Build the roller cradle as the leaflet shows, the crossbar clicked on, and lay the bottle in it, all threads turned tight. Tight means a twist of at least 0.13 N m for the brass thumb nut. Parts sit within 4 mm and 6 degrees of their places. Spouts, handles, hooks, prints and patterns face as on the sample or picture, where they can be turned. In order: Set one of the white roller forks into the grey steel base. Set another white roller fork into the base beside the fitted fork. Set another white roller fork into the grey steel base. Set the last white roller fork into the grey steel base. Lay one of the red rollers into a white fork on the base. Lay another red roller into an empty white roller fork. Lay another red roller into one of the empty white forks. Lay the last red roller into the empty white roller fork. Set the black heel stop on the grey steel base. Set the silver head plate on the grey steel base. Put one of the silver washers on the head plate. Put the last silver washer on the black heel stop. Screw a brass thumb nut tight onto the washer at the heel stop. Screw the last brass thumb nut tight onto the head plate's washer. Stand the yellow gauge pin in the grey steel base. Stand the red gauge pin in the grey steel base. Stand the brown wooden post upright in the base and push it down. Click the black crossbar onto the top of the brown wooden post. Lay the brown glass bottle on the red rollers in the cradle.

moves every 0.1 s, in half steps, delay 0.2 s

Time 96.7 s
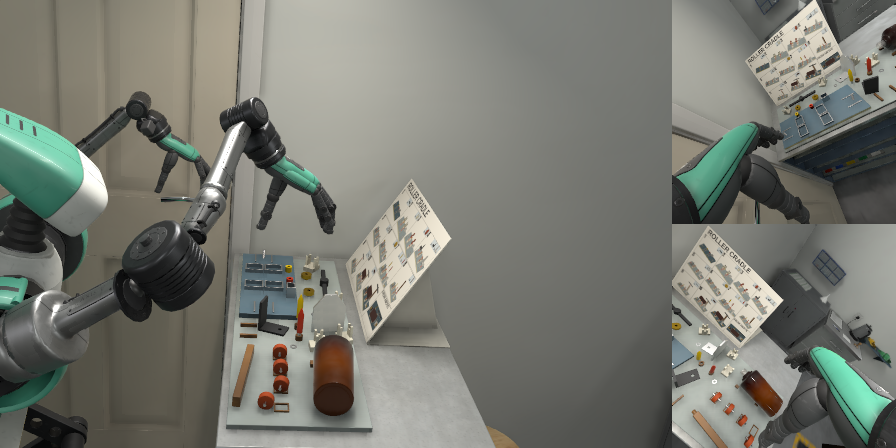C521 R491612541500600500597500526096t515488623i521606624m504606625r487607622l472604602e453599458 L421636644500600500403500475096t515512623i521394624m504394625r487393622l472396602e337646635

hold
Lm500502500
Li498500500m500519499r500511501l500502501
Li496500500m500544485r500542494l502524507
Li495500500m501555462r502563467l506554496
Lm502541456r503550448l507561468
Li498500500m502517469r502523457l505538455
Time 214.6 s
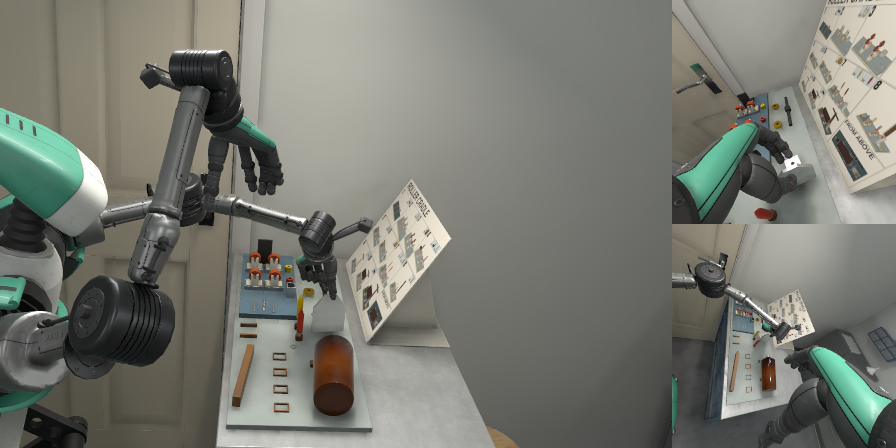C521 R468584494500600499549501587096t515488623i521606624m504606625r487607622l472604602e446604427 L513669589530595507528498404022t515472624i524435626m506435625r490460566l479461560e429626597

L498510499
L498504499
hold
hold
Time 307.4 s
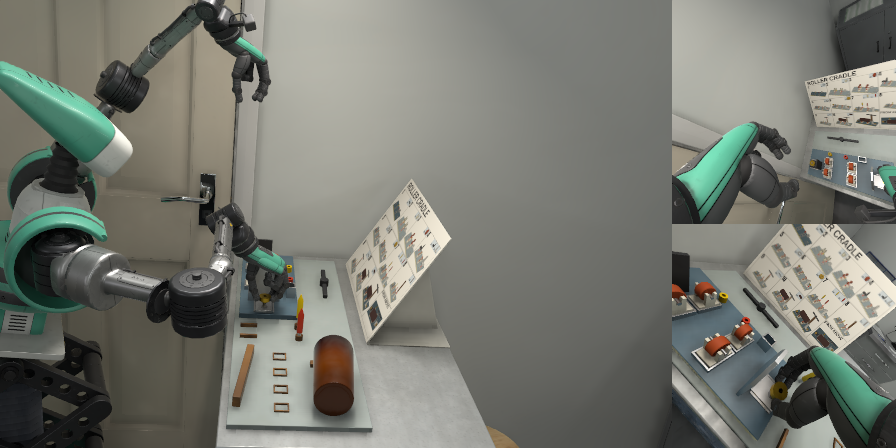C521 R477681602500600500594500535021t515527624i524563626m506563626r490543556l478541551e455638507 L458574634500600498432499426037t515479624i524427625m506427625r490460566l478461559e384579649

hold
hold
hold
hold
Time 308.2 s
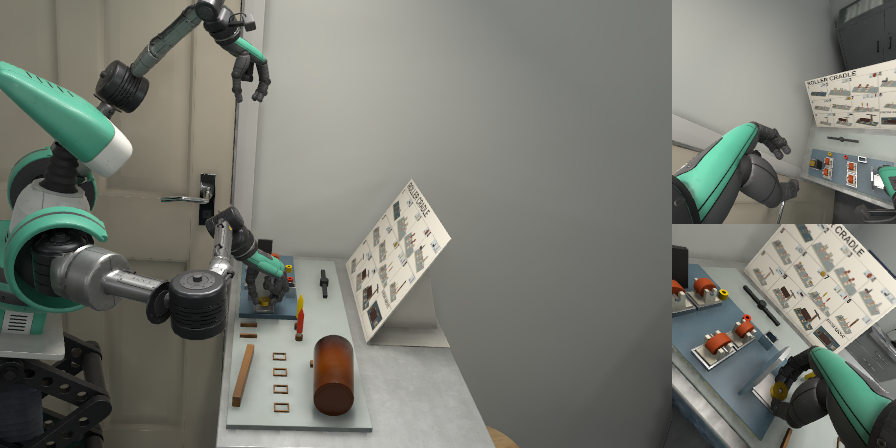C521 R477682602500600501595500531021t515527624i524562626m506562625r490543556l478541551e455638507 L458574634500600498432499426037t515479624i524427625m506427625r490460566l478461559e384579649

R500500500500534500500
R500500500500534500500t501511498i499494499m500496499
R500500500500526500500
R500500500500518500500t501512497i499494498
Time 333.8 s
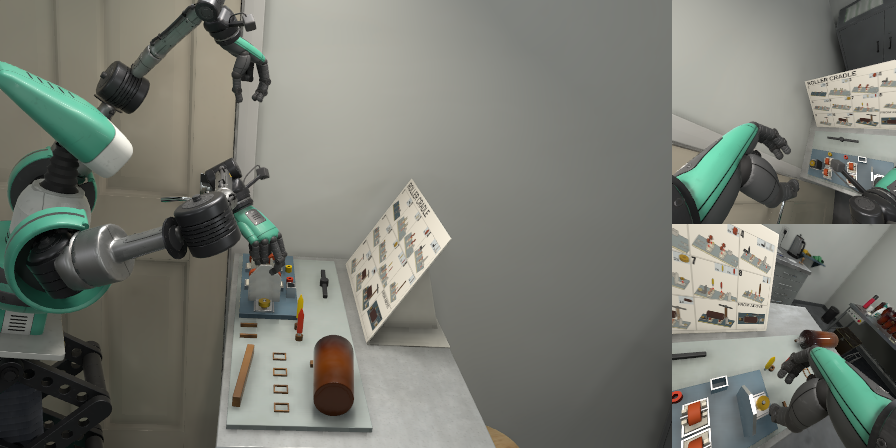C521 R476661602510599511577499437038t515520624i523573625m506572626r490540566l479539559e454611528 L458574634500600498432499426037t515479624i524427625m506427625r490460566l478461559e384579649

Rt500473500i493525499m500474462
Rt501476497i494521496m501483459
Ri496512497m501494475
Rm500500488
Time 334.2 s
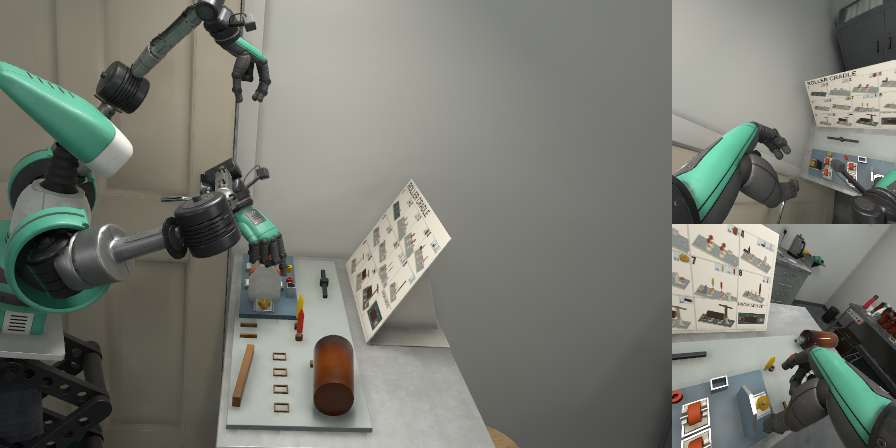C521 R476661602510599511577499437063t515495625i517600626m506544587r490540566l479539559e454611528 L458574634500600498432499426037t515479624i524427625m506427625r490460566l478461559e384579649

Rt500497499m500500495
hold
R501498498t500508502i500498501 L500500500
R505498497500496500500t500514502i499492501 L507508504
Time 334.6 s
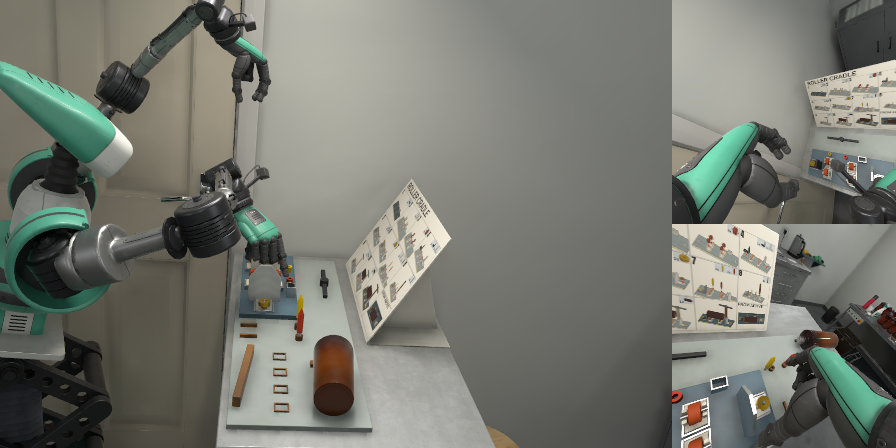C521 R476661602510599511577499437071t515488623i516604624m506544575r490540566l479539559e454611528 L458574634500600498432499426037t515479624i524427625m506427625r490460566l478461559e384579649

R512498495498492501500t500516501i499488501e494490490 L517516507
R525500490495486503500t500512500i500487500e490482485 L533532515
R537500487493480504500t500510500i500489500e492490475 L548546521
R548500484492474506500t500512500i500489500e496502468 L562562530
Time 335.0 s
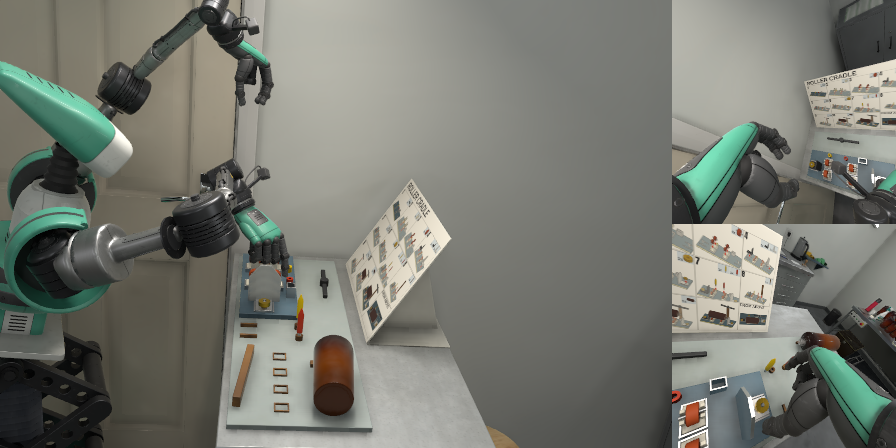C521 R479661601508599510581499441048t515505625i515591626m506543574r490540566l479539559e453609526 L461577635500600498432499426037t515479624i524427625m506427625r490460566l478461559e386581650

R555500480490470506500t500513500i500488500 L570568532
R558498479490468506500t500510500i500489500 L574570533
R555504480491468504500t500509500i500488500 L572572532
R546514484491472504500t500500499i500497500 L572572534
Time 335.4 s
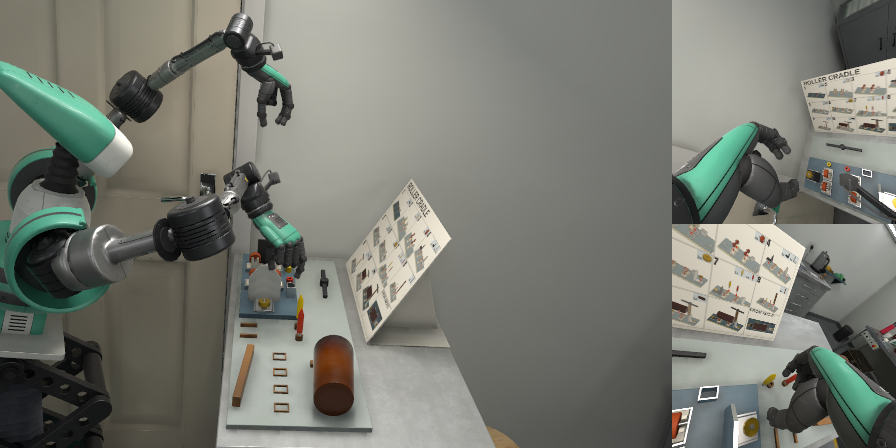C521 R490661597502600505591500459027t515518625i515577626m506543574r490540566l479539559e453611520 L475591641500600498433498426037t515479624i524427625m506427625r490460566l478461559e393587654

R535524487491478502500t500509498i501488498m500500498r500500498l500500498 L572572534
R521526493496488501500t500502500i500497500m500501500r500500501l500500501 L572570532
R507522498t500502500m500500501r500500501l500500501 L573568530
R500512500t500503500i500496500m500500501r500500501l500500501 L565562528
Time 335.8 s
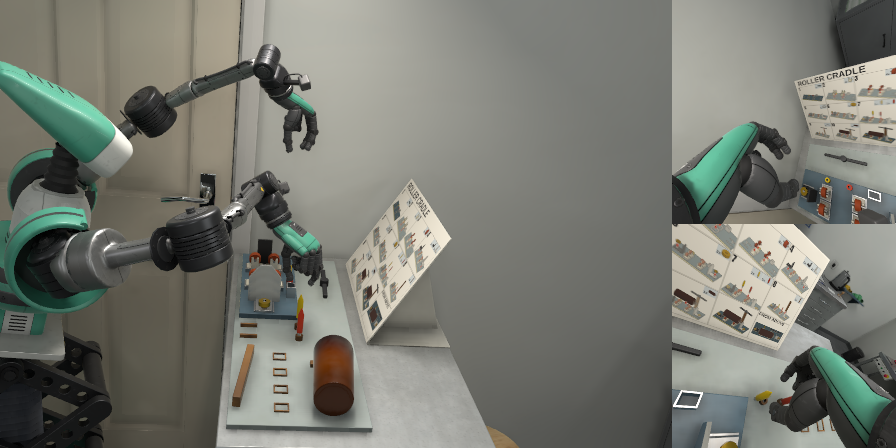C521 R497665593499600499597500474015t515525624i516567625m506543573r490540565l479539559e453614516 L491606648499600498433498426037t515479624i524427625m506427625r490460566l478461559e401596653

Rt500500501i500501500 L556554524
R498500499 L539536517
Rt500499500i499503500 L524522511
L511508505502498499500
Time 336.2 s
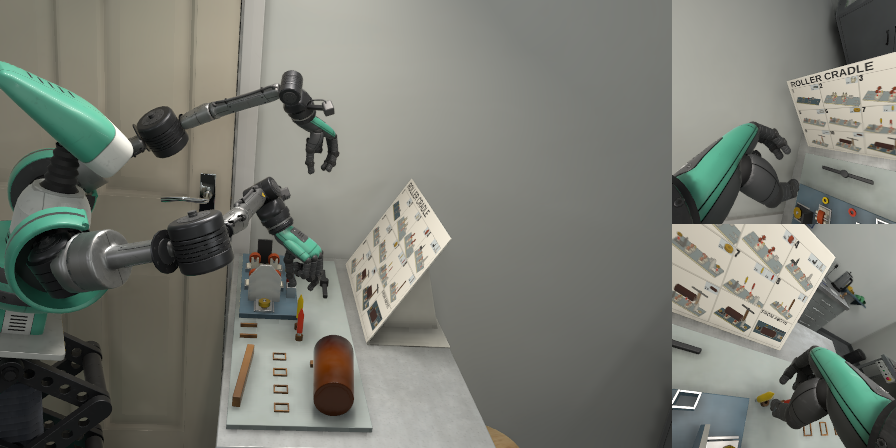C521 R497667593500600499597500474016t515525625i516568625m506543574r490540566l479539560e454615516 L503618653499600498433498426037t515479624i524427625m506427625r490460566l478461559e409605644

hold
hold
hold
hold
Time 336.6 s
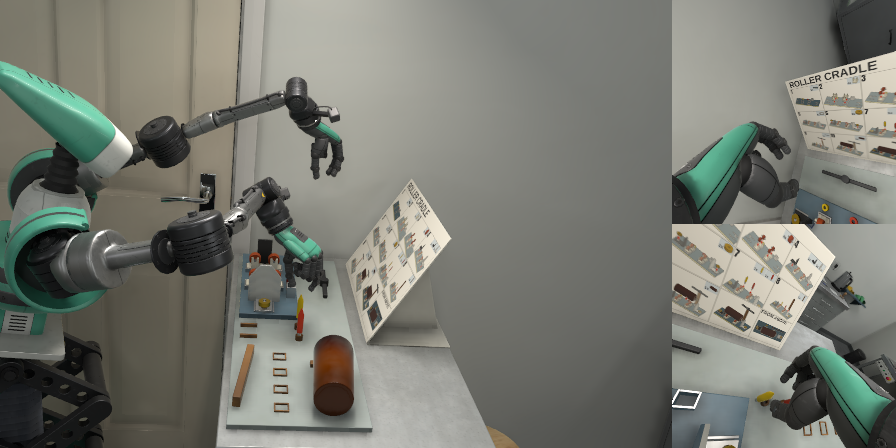C521 R497667593500600499597500474016t515525624i515569625m506543574r490540566l479539560e454615516 L504620653500600499433499425037t515479624i524427625m506427625r490460566l478461559e410607640

hold
R501510498 L498498499
R501524496
R501542498
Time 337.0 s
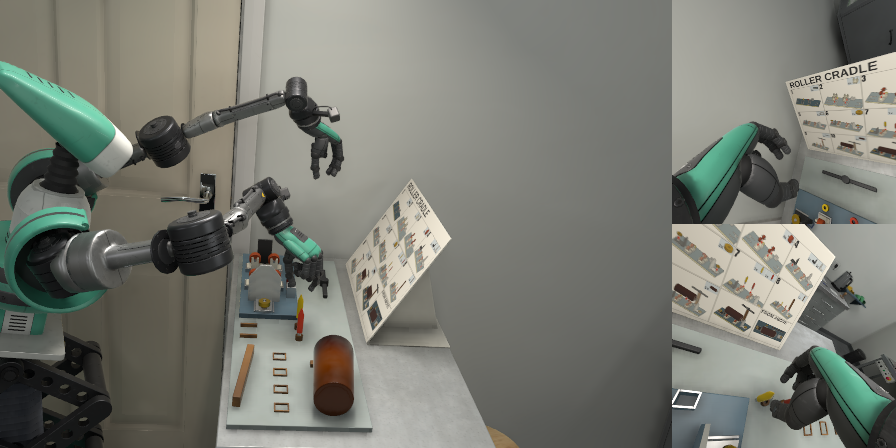C521 R497667593500600499597500474016t515525624i515569625m506543574r490540566l479539560e454615516 L504620653500600499433499425037t515479624i524427625m506427625r490460566l478461559e410607640

R500550500e504512499
R500544500
R500526500
R498510499
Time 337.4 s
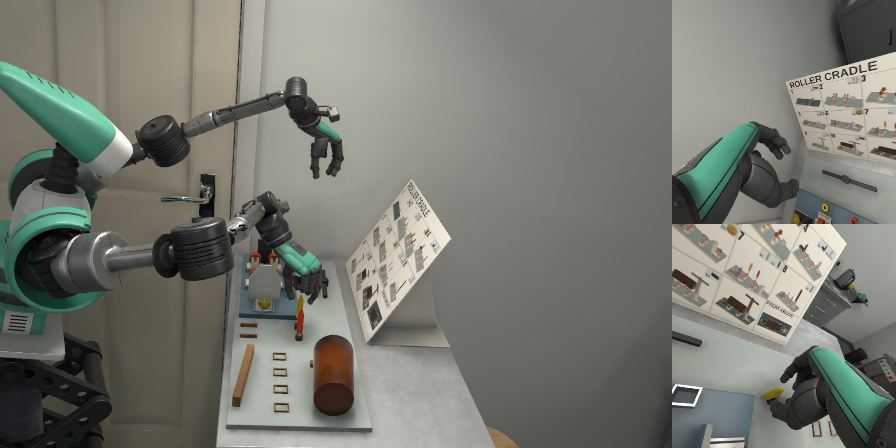C521 R498677593500600499597500474016t515525624i515569625m506543574r490540566l479539560e455618516 L504620653500600499433499425037t515479624i524427625m506427625r490460566l478461559e410607641

R498504499
hold
hold
R500498500
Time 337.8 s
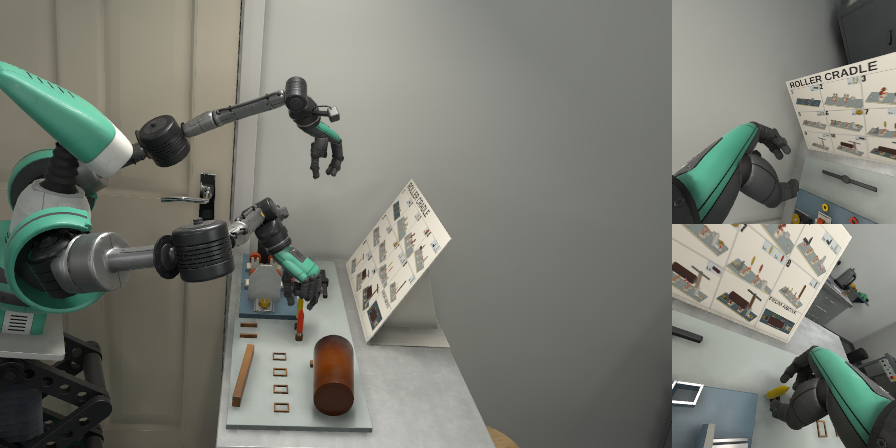C521 R497678593500600499597500474016t515525624i515569625m506543574r490540566l479539560e455618516 L504619653500600499433499425037t515479624i524427625m506427625r490460566l478461559e410607641

hold
R500496500
hold
hold
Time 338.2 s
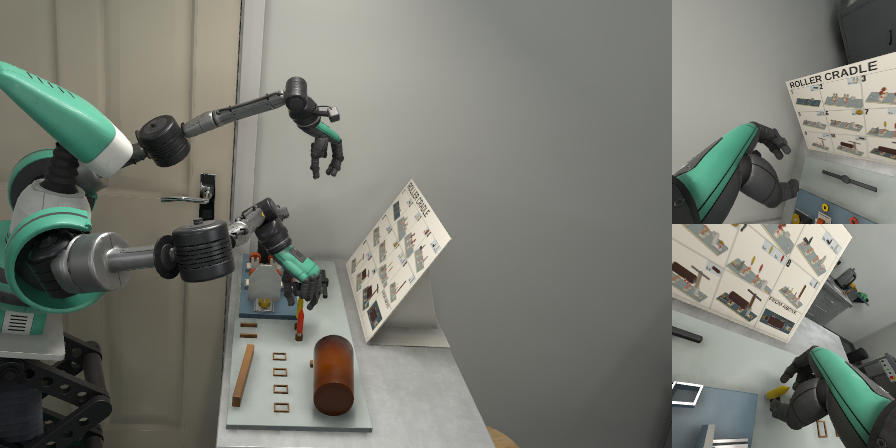C521 R498678593500600499597500474016t515525624i515569625m506543574r490540566l479539560e455618516 L504619653500600499433499425037t515479624i524427625m506427625r490460566l478461559e410607641

hold
Rt500504500i500495500
hold
Rt500504500i500495500
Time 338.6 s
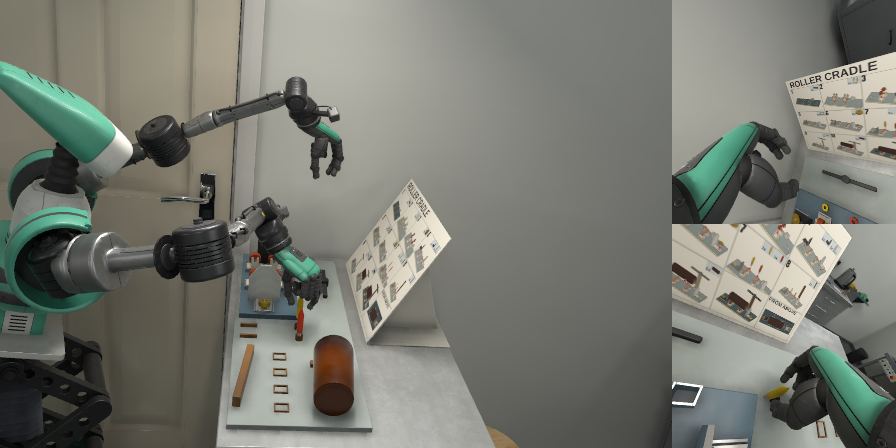C521 R498678593500600499597500474015t515526624i515568625m506543574r490540566l479539560e455618516 L504619653500600499433499425037t515479624i524427625m506427625r490460566l478461559e410607641

Rt500504500i501495500
Ri501495500
Rt499503500i500495500
Rt500503500i500495500
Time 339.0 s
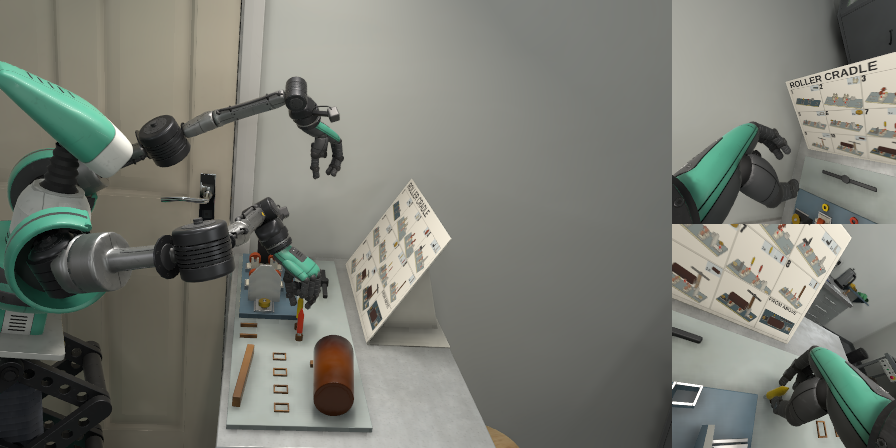C521 R498678593500600499597500474006t515531624i516561626m506543574r490540566l479539560e455618516 L504619653500600499433499425037t515479624i524427625m506427625r490460566l478461559e410607641

Rt500503500i500495500
Rt501500500i500498500
Rt501504499i501495498m500500499r500500499l500500499
Rt501509497i502491496m500500497r500500497l501500497
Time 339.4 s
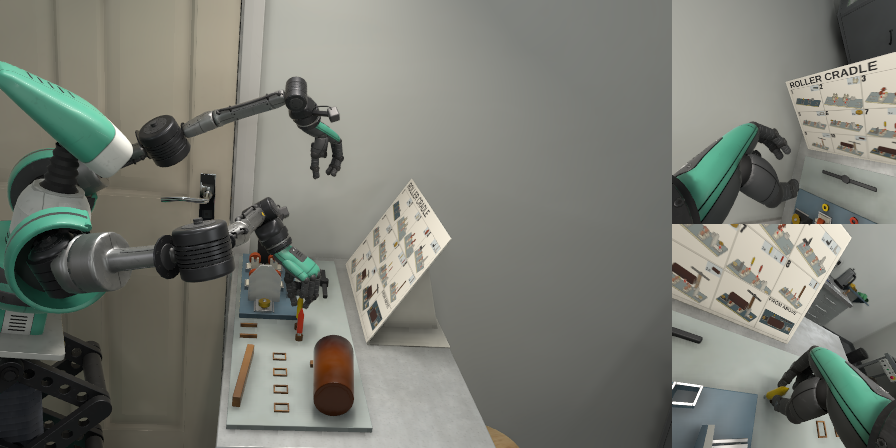C521 R498678593500600499597500474004t515532624i516558626m506543574r490540566l479539560e455618516 L504619653500600499433499425037t515479624i524427625m506427625r490460566l478461559e410607641

Rt501512496i502490496
Rm500500497r500500497l501501497
Ri501490497m500500497r500500497l501500497
Rm500500497r500500497l501500498
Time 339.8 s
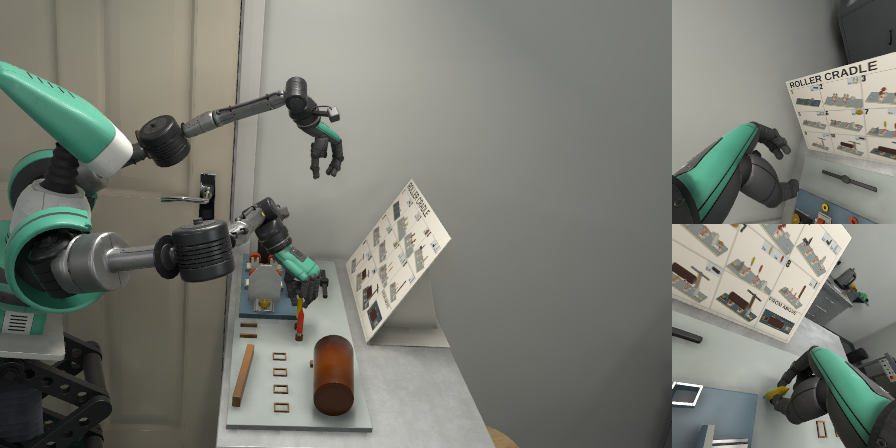C521 R498678593500600499597500474002t515534624i517557625m506543571r490540563l479539557e455618516 L504619653500600499433499425037t515479624i524427625m506427625r490460566l478461559e410607641

Rt501510497m500500497r500500497l500500498
hold
R500492500i502489496m500500497r500501497l500500498
R500480500
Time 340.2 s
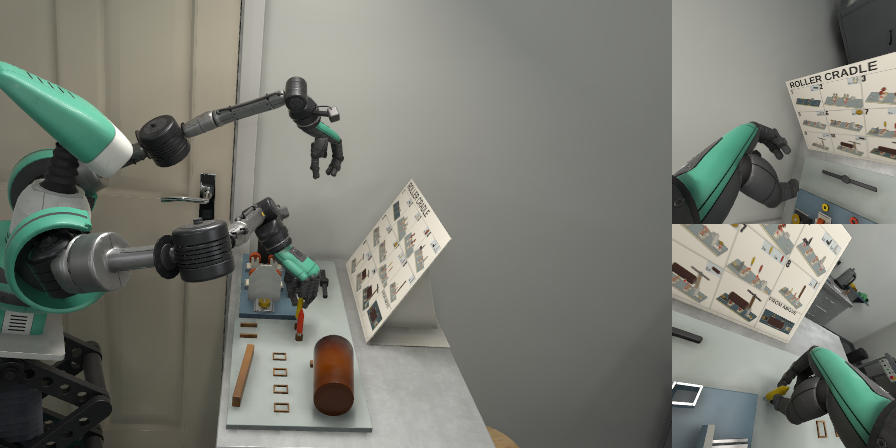C521 R498678593500600499597500474002t515534624i516557626m506544568r490540560l479540554e455618516 L504619653500600499433499425037t515479624i524427625m506427625r490460566l478461559e410607641

R498462508500496500500m500500497l500501498
R496444524500490500500
R491442547501480498500m500501498r499501499
R486460575501470498500e500478544
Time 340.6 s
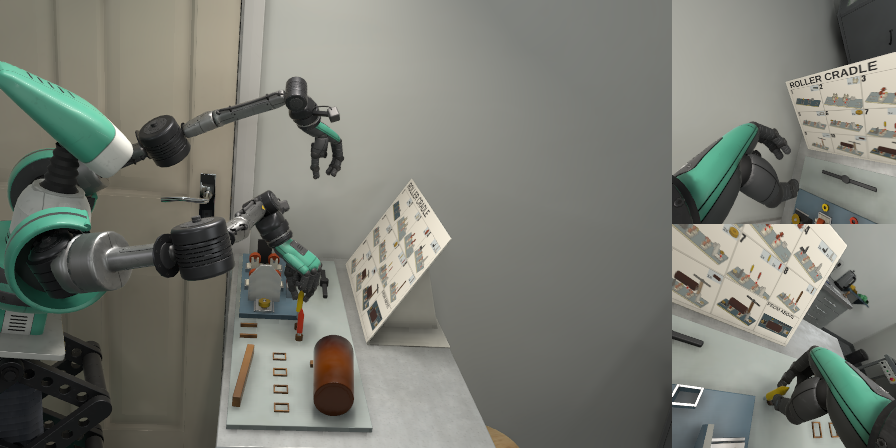C521 R497671595500600499597500477002t515534624i516557625m506544565r490541557l479540552e454616517 L504619653500600499433499425037t515479624i524427625m506427625r490460566l478461559e410607641

R483478593498464499500m500501499r500501499l500501499e504484555
R481488600498460499500e504490561
R481494600501460498500
R479498598501460498500m500500499r499502499
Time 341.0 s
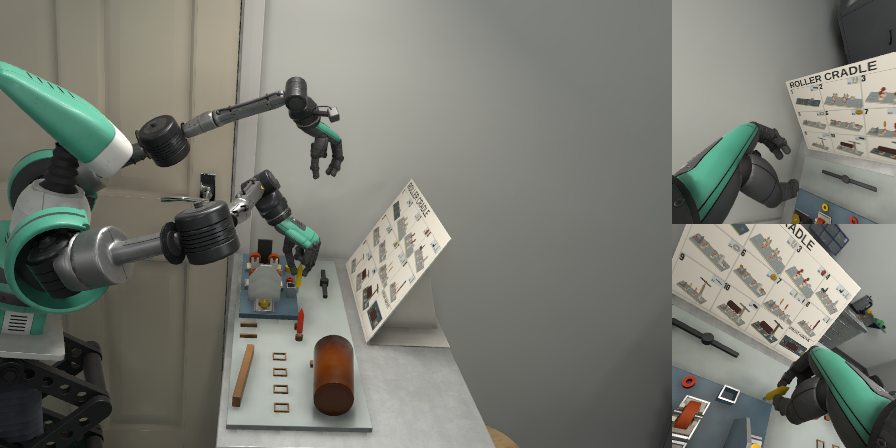C521 R495665613500600498600500502002t515534624i516557625m506545563r490542556l478541551e455613528 L504619654500600499433499425037t515479624i524427625m506427625r490460566l478461559e410606641

R481494599501460498500
R481494599501460498500e498504562
R481494599501460498500e496508561
R481494599501460498500e493510564
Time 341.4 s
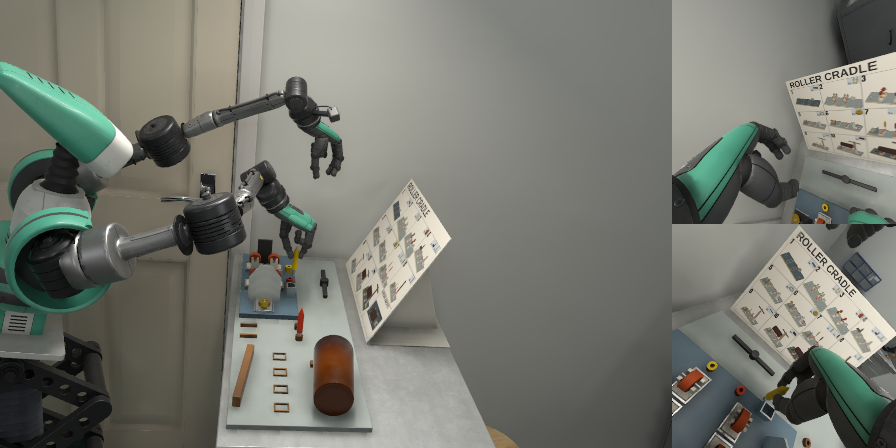C521 R491664634502600498595499530002t515534624i516557625m506545563r489543556l478541551e456614541 L504619653500600499433499425037t515479624i524427625m506427625r490460566l478461559e410607641

R481502590500462500500e493516562
R485510579502468499500e492516552
R489520555502478499500
R496526528502488499500
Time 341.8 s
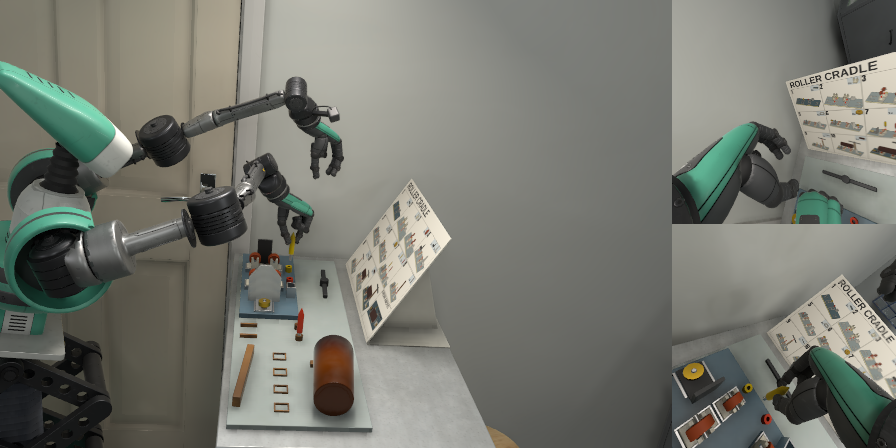C521 R488664653502600498584499554002t515534624i516557625m506545563r489543556l478541551e455617554 L504620654500600499433499425037t515479624i524427625m506427625r490460566l478461559e410607641

R500522506
hold
hold
R500500500
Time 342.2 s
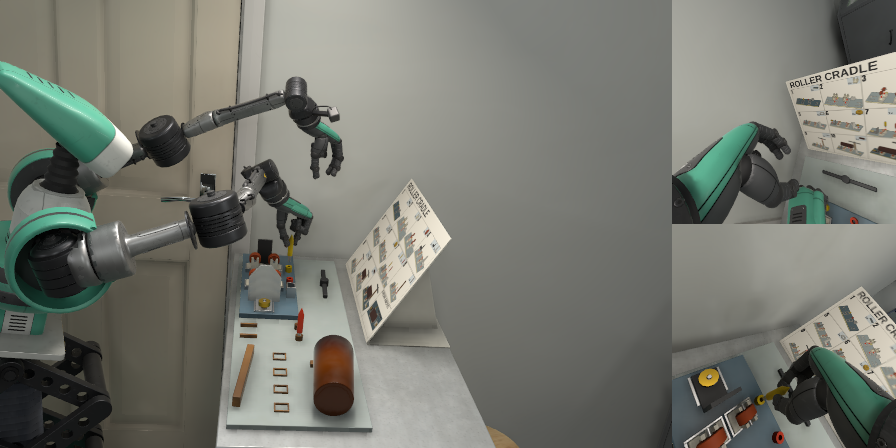C521 R488668656503600499581498559002t515534624i516557625m506545563r489543556l478541551e455619557 L504620653500600499433499425037t515479624i524427625m506427625r490460566l478461559e410607641

hold
hold
hold
hold
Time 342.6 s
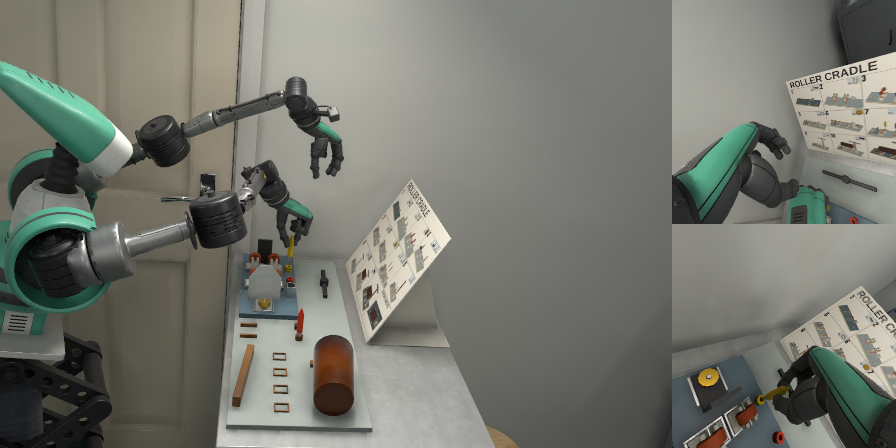C521 R488668656503600499581498558002t515534624i516557625m506545563r489543556l478541551e455619557 L504619653500600499433499425037t515479624i524427625m506427625r490460566l478461559e410607641

R497504497502500501500
R497510497504500499500
R499512498
R499514498502500499500
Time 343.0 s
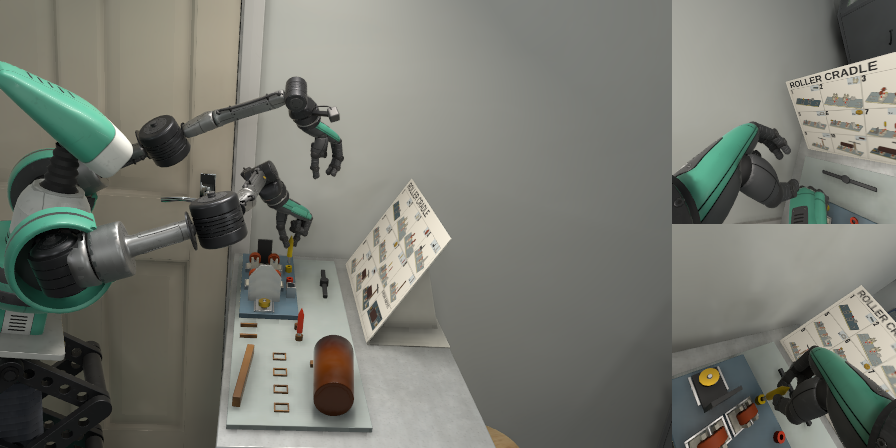C521 R488669656503600501581497558002t515534624i516557625m506545563r489543556l478541551e455620556 L504619653500600499433499425037t515479624i524427625m506427625r490460566l478461559e410607641

R501516498
R500518500
R498516499
R498514499
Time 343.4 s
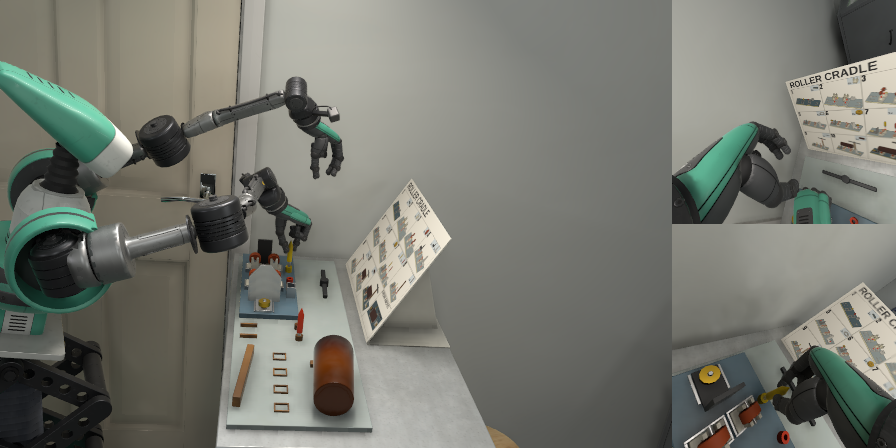C521 R488673656504600502581496558002t515534624i516557625m506545563r489543556l478541551e456621555 L504619653500600499433499425037t515479624i524427625m506427625r490460566l478461559e410607641

R500508500
hold
hold
hold
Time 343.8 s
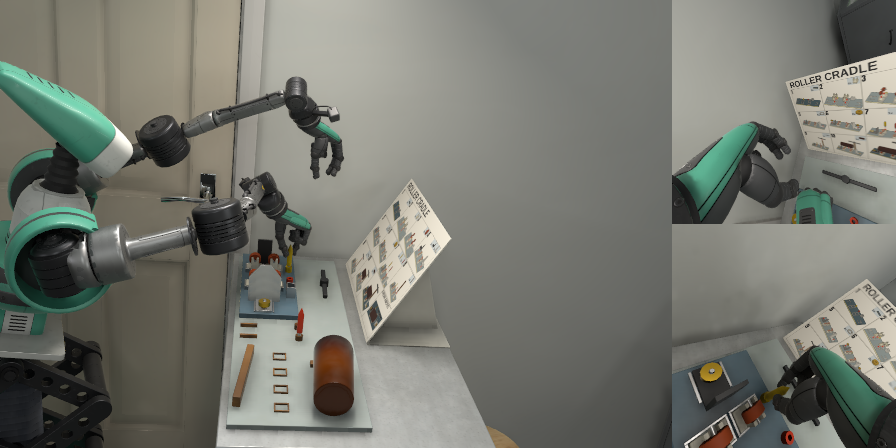C521 R488675656504600502581496558002t515534624i516557625m506545563r489543556l478541551e456622555 L504619653500600499433499425037t515479624i524427625m506427625r490460566l478461559e410607641

hold
hold
R498502499
hold
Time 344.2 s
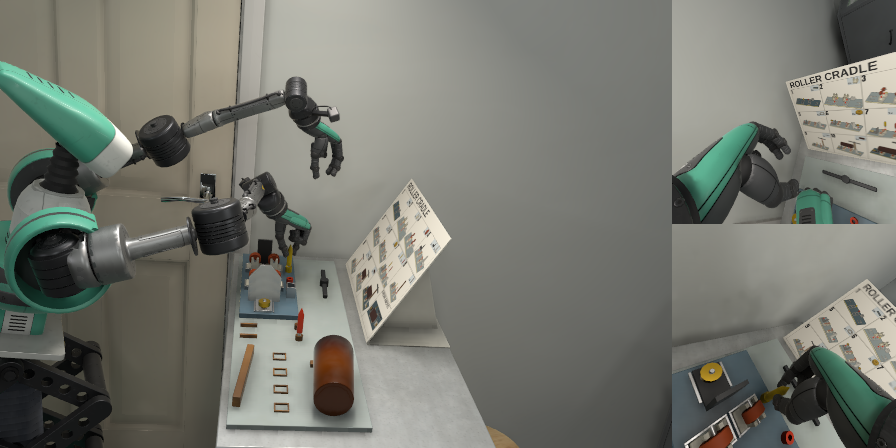C521 R488675656504600502581496558002t515534624i516557625m506545563r489543556l478541551e456622555 L504619653500600499433499425037t515479624i524427625m506427625r490460566l478461559e410607641

hold
hold
Rt501505499i501495498
Rt500499500i500499500
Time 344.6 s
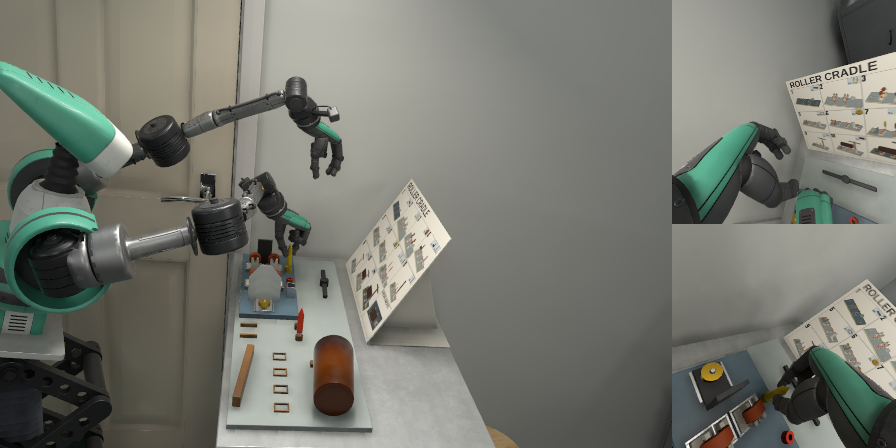C521 R487675656504600502581496558002t515534624i516557625m506545563r489543556l478541551e456622555 L504619653500600499433499425037t515479624i524427625m506427625r490460566l478461559e410607641

Ri500501500
Rt500498500i500501500
Rt500498500i500502500
Rt500497500i499503500
